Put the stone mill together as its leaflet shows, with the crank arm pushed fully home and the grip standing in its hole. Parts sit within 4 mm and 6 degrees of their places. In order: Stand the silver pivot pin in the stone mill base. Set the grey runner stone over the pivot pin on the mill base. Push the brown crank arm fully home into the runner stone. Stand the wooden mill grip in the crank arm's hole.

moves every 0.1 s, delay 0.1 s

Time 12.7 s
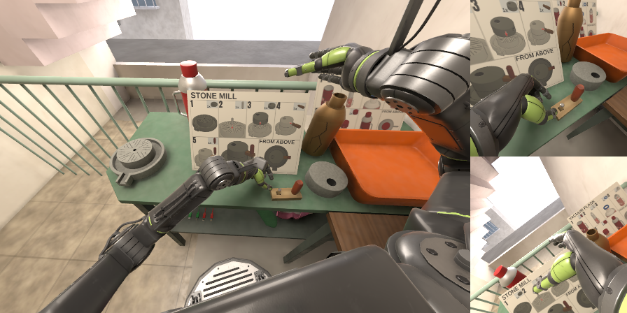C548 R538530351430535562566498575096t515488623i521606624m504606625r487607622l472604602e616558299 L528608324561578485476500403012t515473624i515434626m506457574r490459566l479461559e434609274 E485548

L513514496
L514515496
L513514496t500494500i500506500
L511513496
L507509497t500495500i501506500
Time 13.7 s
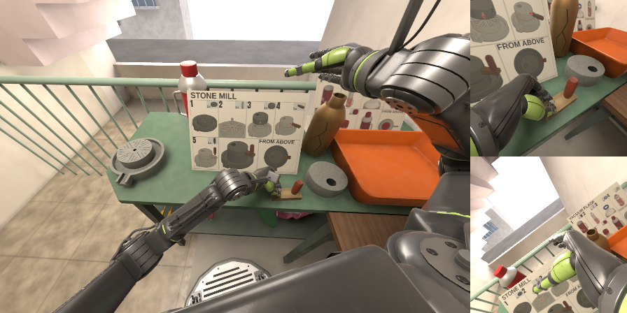C548 R538530351430535562566498575096t515488623i521606624m504606625r487607622l472604602e616557299 L536618322561578485476500403002t515466625i516442627m506457574r490459566l479461559e440613270 E485548

Lt501491497i501507497
Li501508498m500500497r500500497
Lm500500497r500500497l501499498
hold
Lt501493499m500500497r500499497l500499498
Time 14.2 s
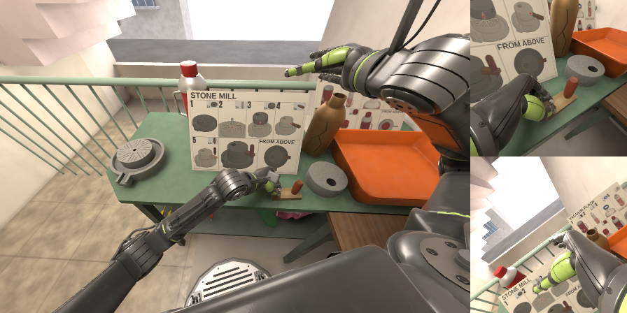C548 R538530351430535562566499575096t515488623i521606624m504606625r487607622l472604602e616558299 L536618322561578485476500403000t515465624i516443626m507456570r490459562l479460556e440613270 E485548

hold
hold
L499498498
hold
hold
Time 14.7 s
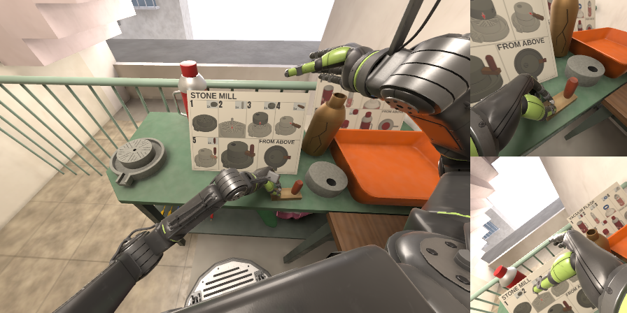C548 R538530351430535562566499575096t515488623i521606624m504606625r487607622l472604602e616558299 L536618322561578485476500403001t515466625i516443626m507456567r490459559l478459554e440613270 E485548

hold
L499488499e496491511
L498479499e493483518
L492477501e492485515
L483481503499499500500e489491508
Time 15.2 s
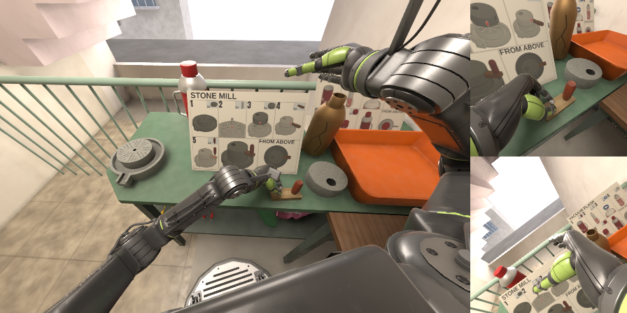C548 R538530351430535562566499575096t515488623i521606624m504606625r487607622l472604602e616558299 L536613322561578485476500403001t515466625i516443626m507456567r490459559l478459554e438610274 E485548

L468485507499497500500e480494503
L456488511499495500500
L449490513498494500500
L448489513498495500500
L448489514499495500500e470495491
